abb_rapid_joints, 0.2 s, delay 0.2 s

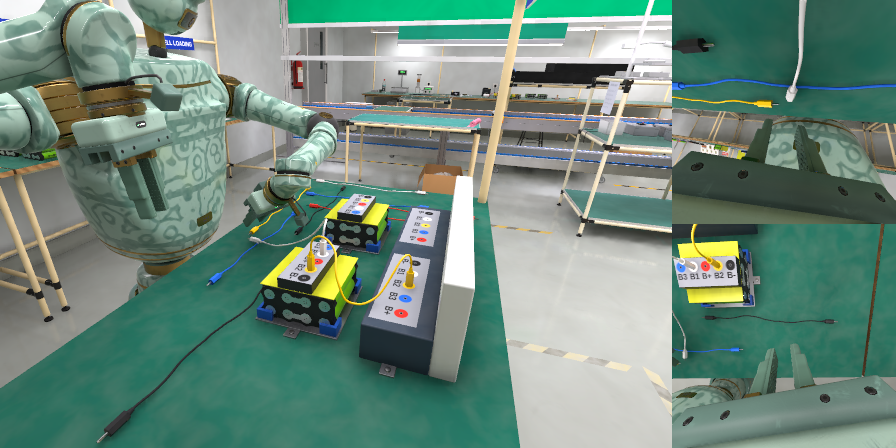R joints 119 84 -84 132 145 -124 82, 370 -348 252, 15 3 -99, 19 -98 0, 20. L joints 86 8 -97 94 160 -124 111, 290 25 69, -67 24 -70, -35 -94 0, 32. Torso joints 267. Base. Camera 752 -695 431, -29 86 -41, 95 32 1
T_ROB_R: MoveAbsJ [119.2,83.8,-84.2,132.2,145.3,-123.6,81.6], vmax, fine, tool0;
T_ROB_R: g_MoveTo 19.6;
T_ROB_L: MoveAbsJ [86.3,8.1,-97.3,93.9,160.0,-123.9,111.2], vmax, fine, tool0;
T_ROB_L: g_MoveTo 32.0;
Set_torso [266.6];
Set_base [0.0,0.0,0.0];

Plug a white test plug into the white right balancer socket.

T_ROB_L: MoveAbsJ [81.2,9.0,-97.5,91.0,153.3,-120.8,108.9], vmax, fine, tool0;
T_ROB_L: g_MoveTo 22.0;
